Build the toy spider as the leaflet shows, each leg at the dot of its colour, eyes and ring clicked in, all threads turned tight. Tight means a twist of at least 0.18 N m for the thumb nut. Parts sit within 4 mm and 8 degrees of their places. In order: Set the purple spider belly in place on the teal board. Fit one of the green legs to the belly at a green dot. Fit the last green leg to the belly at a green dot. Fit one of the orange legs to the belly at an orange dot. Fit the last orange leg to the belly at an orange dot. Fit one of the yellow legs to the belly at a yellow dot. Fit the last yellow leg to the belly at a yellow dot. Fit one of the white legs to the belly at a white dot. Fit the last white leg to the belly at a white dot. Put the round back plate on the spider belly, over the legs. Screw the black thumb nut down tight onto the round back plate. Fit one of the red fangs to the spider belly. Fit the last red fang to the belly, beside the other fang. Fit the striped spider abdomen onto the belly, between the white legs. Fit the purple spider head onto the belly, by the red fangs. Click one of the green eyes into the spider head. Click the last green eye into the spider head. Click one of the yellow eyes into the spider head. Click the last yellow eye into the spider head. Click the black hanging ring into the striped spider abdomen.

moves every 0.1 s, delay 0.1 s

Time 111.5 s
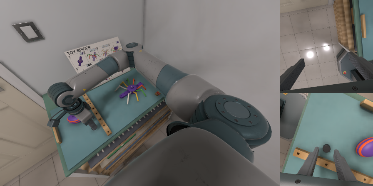C549 R437634304500600501417500556043e496562364 L360592246500600500578500563128e351547165 E461549

hold
R501507500
R501514500
R501520499499500500500
R501520500
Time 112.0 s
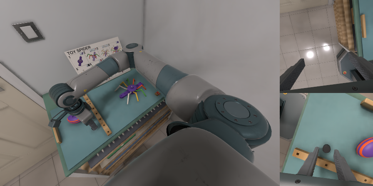C549 R437636304500600501417500556043e496564364 L360592246500600500578500563128e351547165 E461549

R501516500
R501511500
hold
R501502500
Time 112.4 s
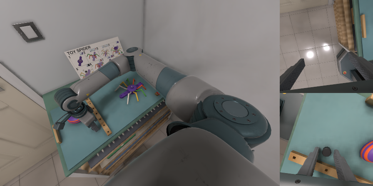C549 R437642304501600500417501556043e497568364 L360592246500600500578500563128e351547165 E461549

hold
R501500500500500500460
R501499500500500500460
R501499500500500500462
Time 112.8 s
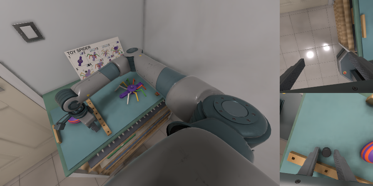C549 R437643304500600500417501556038e497568364 L360592246500600500578500563128e351547165 E461549

hold
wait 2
R502488499
R502476500
R504461504500498501500
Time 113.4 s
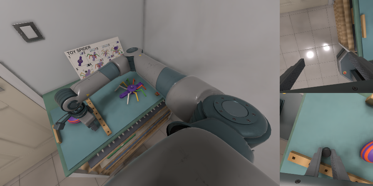C549 R437642304501600500417501556025e496568364 L360592246500600500578500563128e351547165 E461549

R507452509500494500500
R516456522500487500500
R525467534500479500500
R534482547500471500500e552484522
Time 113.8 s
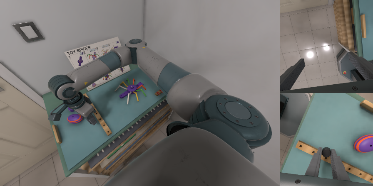C549 R439627309500600500412500548025e499559366 L360592246500600500578500563128e351547165 E461549

R540492555500466500500e563490523
R542497560500464499500
R543499561500463499500
R543499561501462499500
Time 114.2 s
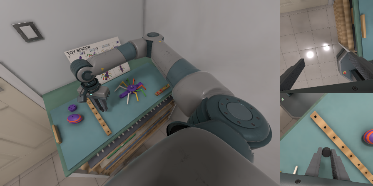C549 R452624327500600499401500512025e519555374 L360591246500600500578500563128e351547165 E461549

R544499561501462500500
R544499562501462500500
R544499562501462500500e564495502
R544499562501462500500
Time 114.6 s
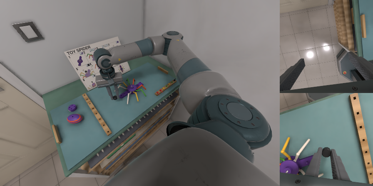C549 R466624347500600500405500468025e542554378 L360591246500600500578500563128e351547165 E461549

R543499561501462500500
R541499558500464499500
R538500554500466499500
R532503545501472500500
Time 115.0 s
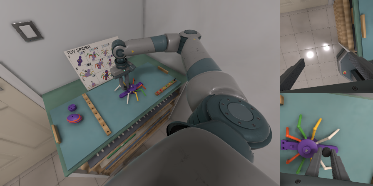C549 R479623368500600499427499432025e562553376 L360591246500600500578500563128e351547165 E461549

R525507534501479500500
R516509521501487500500
R508509511501493500500 L501499500500500500460
R504507504 L505499504501502501460
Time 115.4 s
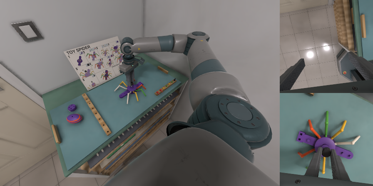C549 R487626379500600500445500417025e571554375 L360590246500600500578500563123e351547165 E461549

L510499510501504501460
L521499522503509502462
L531499534504513503500
L540499544506517504500
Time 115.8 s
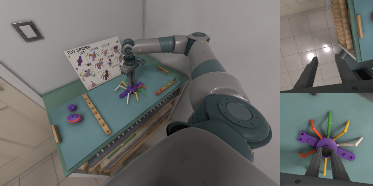C549 R487627379500600500446500416025e573555375 L364590251498600502581500558050e350547168 E461549

L546499550507519504500
L549499553508521503500
L551499554508521503500
L551499554508522502500e499498562
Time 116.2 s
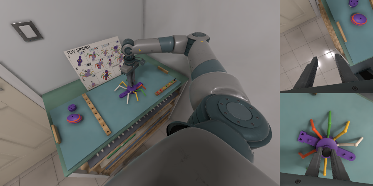C549 R487627379500600500446500416025e572555374 L378590267495599510592500539050e347546184 E461549

L551499555509521502500e502498562
L551499555509521501500e504498559
L552499554509521501500e507502560
L552498554510521500500
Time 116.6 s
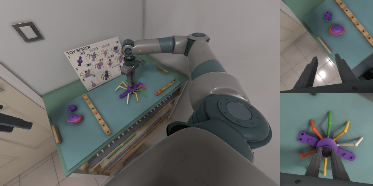C549 R487628379500600500446500416025e572555374 L395591286497598520599500515050e347546205 E461549

L552498554510522500500
L552498554510521499500
L552498554509521499500
L552498554509521498500
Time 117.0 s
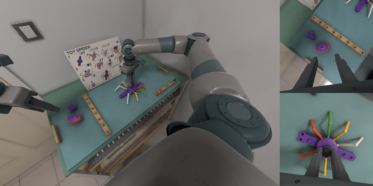C549 R487628379500600500446500416025e572555374 L412591305503595530600500490050e351547224 E461549

L552498554509521498500
L553498553509521497500
L553499553509521497500e523512546
L553501553509521496500e525512544
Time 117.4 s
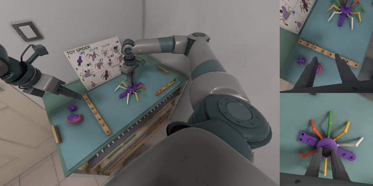C549 R487628379500600500446500416025e572555374 L430590323513592537594500466050e358550242 E461549

Re498499501 L552506552509521496500e527517541
L552519552509521495500
R499498499 L552532551509521495500
L548546548508520495500
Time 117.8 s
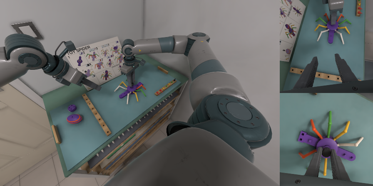C550 R487628379500600500446500416025e572555374 L448594341527588540583500444050e367555257 E461549

L543553543507517495500
L534556534505514496500
L525556524504510497500
L514554513503506498500
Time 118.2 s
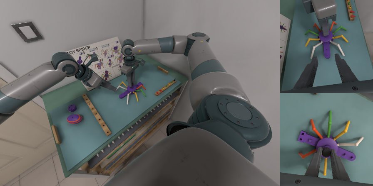C550 R487628379500600500446500416025e572555374 L462611355540583538570499429050e377570267 E461549

L506550506
L501539501
L499527500
L499514499
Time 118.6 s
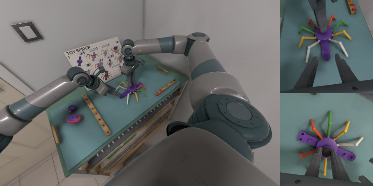C550 R487628379500600500446500416025e572555374 L465627358542582538567500426050e382582268 E461549

hold
hold
hold
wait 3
R499498498 L499499497
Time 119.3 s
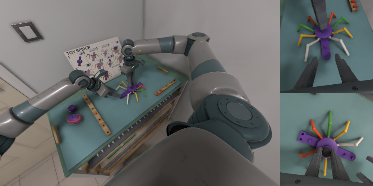C550 R487628379500600500446500416025e572555374 L465630358542582539568500426050e382585267 E461549

R498498497 L498499497
hold
hold
hold
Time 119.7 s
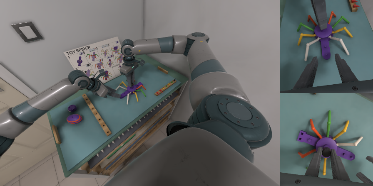C550 R487628379500600500446500416025e572555374 L464630357542582539568500426050e381585266 E461549

hold
L505507503e505502504
L509516507e510506507
L512523510
L513524511
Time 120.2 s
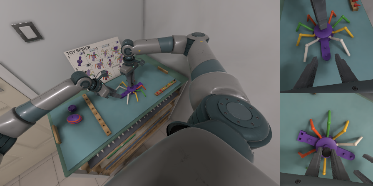C550 R487628379500600500446500416025e572555374 L466633359542582539567500426050e383585267 E461549

L511521509
L509517507
L505510504
hold
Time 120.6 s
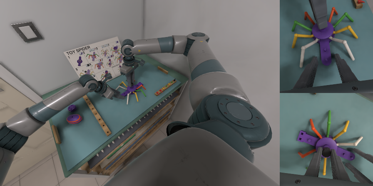C550 R487628378500600500446500416025e571555374 L469640362542582538567500426050e387589270 E461549

hold
L501499499500500500460
L501499499500500500460
L500499499500500500460
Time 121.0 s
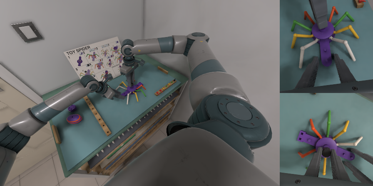C550 R487628378500600500446500416025e571555374 L470641363542582538567500426031e388590270 E461549

L500499499501500500490
L500499499500500500490
L500499499500500500490
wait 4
R500500499
R500503499
R500505499500499500500
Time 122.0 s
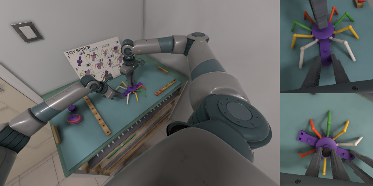C550 R487628379500600500446500416025e571555374 L470641363542582538567500426029e388590270 E461549

R500506499
R500505499
R500504499
R500504499
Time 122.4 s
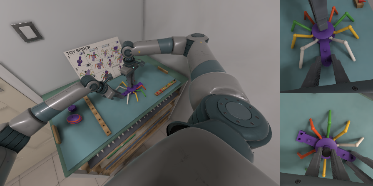C550 R487630379500600500447500415025e571556374 L470641363542582538567500426029e388590270 E461549

R500503499
hold
hold
R500499498500502500500
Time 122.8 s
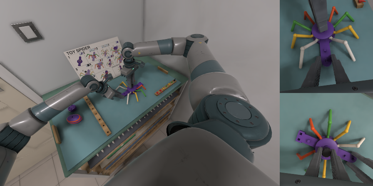C550 R487632379500600500447500415025e571556374 L470641363542582538567500426029e388590270 E461549

R500499498500513500500
R500499498500527500500
R500499498500545500500
R500499498500558500500e496499501
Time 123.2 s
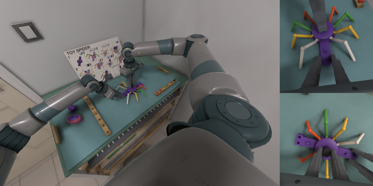C550 R487632379500600500432500427025e571557374 L470641363542582538567500426029e388590270 E461549

R500499498500567500500
R500499498500570500500
R499499499500572500500
R499499499500572500500
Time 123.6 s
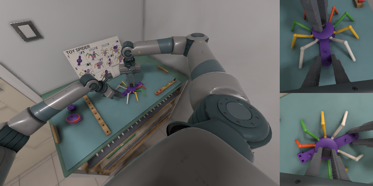C550 R487631379500600500400500493025e571555374 L470640363542582538567500426029e388589270 E461549

R499499499500572500500
R499499498500572500500e499502500
R500499498500572500500
R499499498500572500500
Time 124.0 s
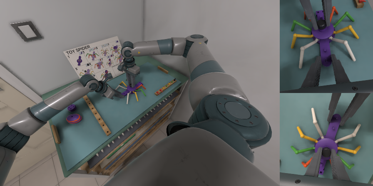C550 R487632379500600500428500569025e571558374 L470641363542582538567500426029e388590270 E461549

R499499498500572500500e499503500
R499499498500571501500
R499499499500571501500
R499499499500572500500e497500501
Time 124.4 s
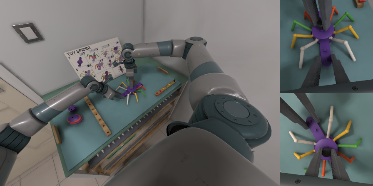C550 R487633379500600500502500600025e571559374 L470642363542582538568500426029e388590270 E461549

R499499499500572500500
R499499499500572500500
R499499499501572500500
R500499499501572500500
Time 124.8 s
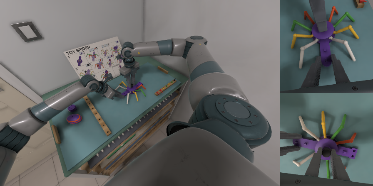C550 R487632379500600499575500566025e571558374 L470641363542582539568500427029e388590270 E461549

R500499499501572500500
R500499499500572500500e499502500
R500499499500572500500
R500499499500572500500
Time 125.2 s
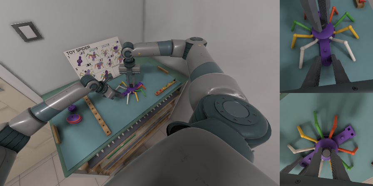C550 R487632379500600500599500488025e571560374 L470641363542582539568500426029e388590270 E461549

R500499499501572500500
R500499499500570500500e499501500
R500499499500559500500
R500499499500545500500
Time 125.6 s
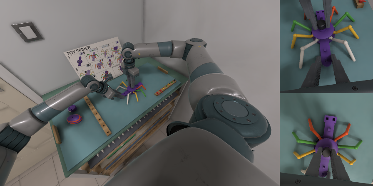C550 R487633379500600500559500419025e572561374 L470642363542582539568500426029e388590270 E461549

R500499499500527500500
hold
hold
hold
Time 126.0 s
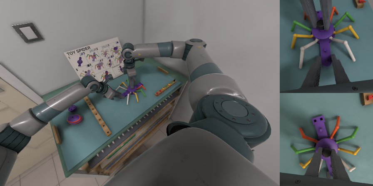C550 R487633379500600500531500405025e572561374 L470642363542582539568500426029e388590270 E461549

hold
R500499499500488500511
R500499499500474500500
R500499499500455500500
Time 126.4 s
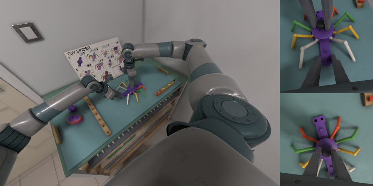C550 R487633379500600500537500407036e572561374 L470642363542582539568500426029e388590270 E461549

R500499498500442500500
R500499498501433500500e496496501
R500499498501430500500
R500498499501429500500
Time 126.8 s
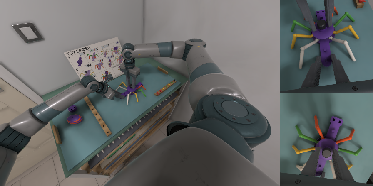C550 R487633379500600500586500449036e571561374 L470642363542582539567500426029e388590270 E461549

R500498499500429500500
R500498499500429500500
R500499499500429500500
R500499498500429500500e497496501
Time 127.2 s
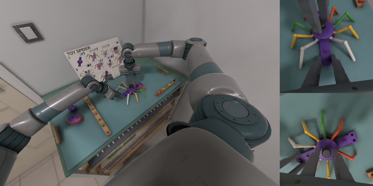C550 R487633379500600500596500529036e571560374 L470642363542582538567500426029e388590270 E461549

R500499498500429500500
R499498499500429500500
R499498499500430500500
R500499499500430500500
